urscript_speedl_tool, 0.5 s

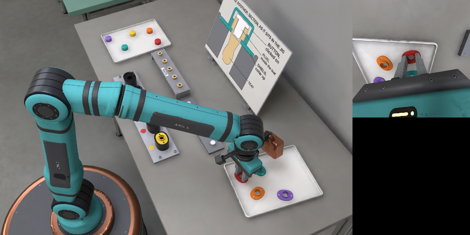R 170 1133 676, 0 100 0, -54 0 84, 22. Camera 2003, -3 78 63, 100 4 0

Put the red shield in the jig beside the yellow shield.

speedl(in_tool([0.005, 0.011, -0.080, 0.00, 0.00, 0.02]), a=5)
rq_move(255)
